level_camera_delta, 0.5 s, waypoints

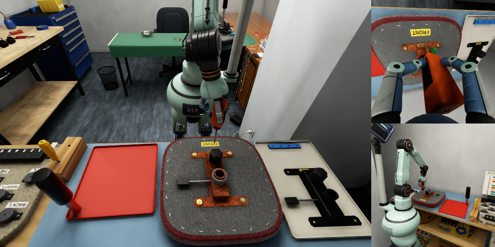R 124 420 496, 24 96 -14, 85 -28 -45, 39, tips 0 -24 145, 23 12 145, -29 15 146. Base. Camera 679, 1 68 73, 100 -1 0

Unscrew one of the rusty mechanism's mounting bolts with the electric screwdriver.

R423505467500511501485t500521490i467486480m533484482 B500500500
